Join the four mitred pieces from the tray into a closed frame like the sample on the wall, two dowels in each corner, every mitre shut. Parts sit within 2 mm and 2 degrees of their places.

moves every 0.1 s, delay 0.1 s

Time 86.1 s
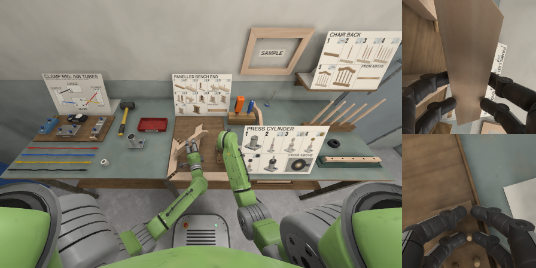C553 R534682356511591539596500472004t519490646i518510646m482511647r482489647e542638257 L483670356482509598482402506037t519526645i518473646m482477646r482522646e442646241 E500554

R500483499r500501500
R500474499m500499500r500502500
R496469509495503505500
R489467526488509514500
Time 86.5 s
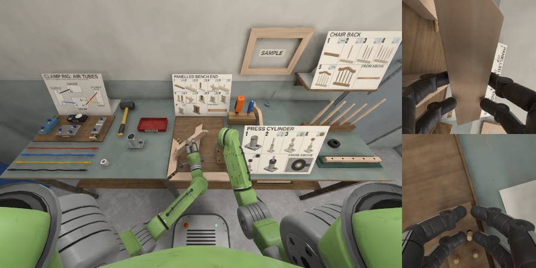C553 R533674356511592539596501472004t519490646i518510646m482512647r482489647e542637258 L483669356482509598482402505037t519526645i518473646m482477646r482522646e442646241 E500554

R484466538482513520500m500498499r500502499
R483465541480515521500
R483464540479515520500
R483464539478515519500m500497499
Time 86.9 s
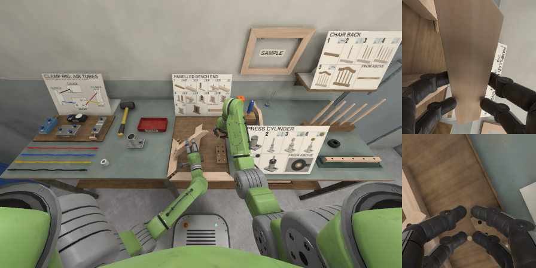C554 R527661371489598514586516452004t519490646i518510646m482511647r482490647e541624284 L484670356482509598482402506037t519526645i518473646m482477646r482523646e442646241 E500554

R482478525482512514500 L500498498
R482501506490507508500
R484516493r500502499
R489513492500501501500
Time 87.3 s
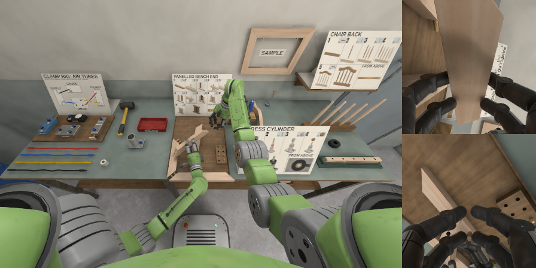C554 R519656378473596495575518436004t519490646i518510646m482511647r482489647e541609305 L483670356482509598482402506037t519526645i518473646m482477646r482523646e442646240 E500554

R495506495m500497499
R499503498
hold
Rr500502498
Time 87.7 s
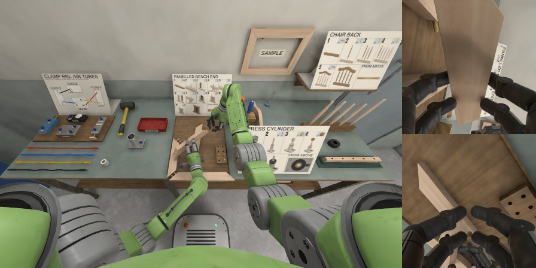C553 R517659378473596496575518436004t519490646i518510646m482511647r482489647e540611304 L483669356482509598482402505037t519526645i518473646m482477646r482523646e442646241 E500554

hold
hold
hold
hold
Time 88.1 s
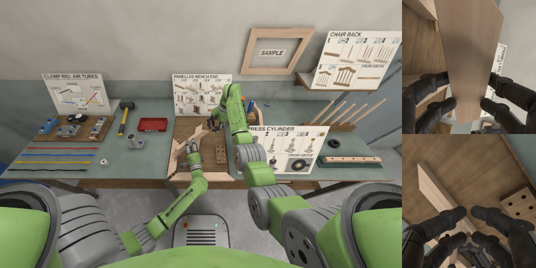C554 R517659377473596496575518436004t519490646i518510646m482511647r482489646e540612304 L483669356482509598482402506037t519526645i518473646m482477646r482523646e442646241 E500554

R500499499m500497498
Rr500503500 L495497499
L483492499500500499500
Rm500497499 L471488498498499495500
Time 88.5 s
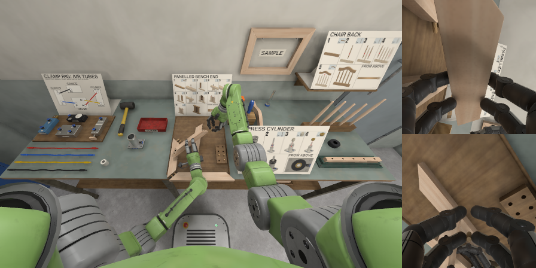C554 R517659377473596496575518436004t519490646i518510646m482510646r482489646e540611304 L482669356482509598482402506037t519526645i518473646m482477646r482523646e442646240 E500554

L466489496494498487500
L468492494491497480500
L471494494489496476500
L474496495488494475500
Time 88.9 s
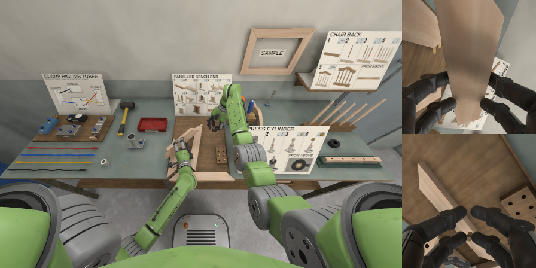C554 R517659378473596496575518436004t519490646i518510646m482510646r482489647e540611304 L469666355483523596462409515037t519526645i518473646m482477646r482523646e437644232 E500554

Rr500504499 L475497495488492475500
L475497495488491476500
Rm500497500 L475497495487490476500
L475497495487489476500
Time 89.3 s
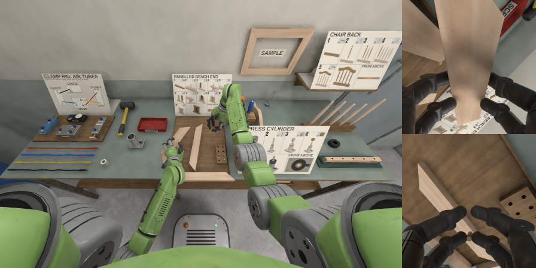C554 R517659378473596496575518436004t519490646i518510646m482511647r482490647e540611304 L456665353485549586427436524037t519526645i518473646m482477646r482523646e440641226 E500554

L475498495487487477500
L475498496487486479500
L475498497486485480500
L474499497486484481500
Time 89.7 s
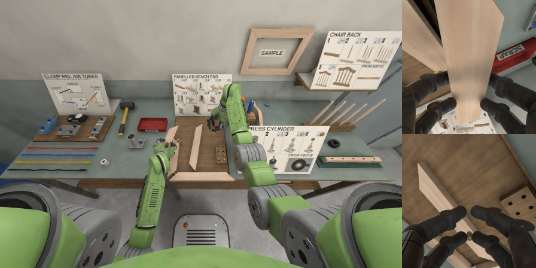C553 R517659378473596496575518436004t519490646i518510646m482511647r482490647e540611304 L447666352488567574409464518037t519526645i518473646m482477646r482523646e444640229 E500554

Rm500496498 L474499497486483481500
L474500496485482482500
L474503496485481484500
L477510497487483487500
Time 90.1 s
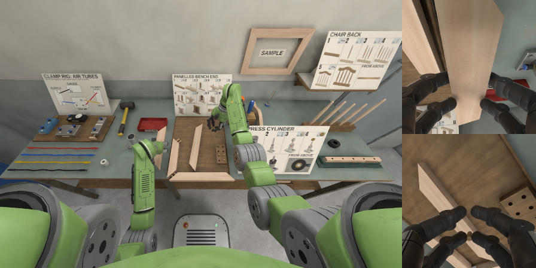C554 R517659378473596496575518436004t519490646i518510646m482510647r482490647e540611304 L436666350493583555400492499037t519526645i518473646m482477646r482522646e447640241 E500554

L486522498491489493500
Rr500503498 L494532498495495497500
L499535498
L500528498500499500500
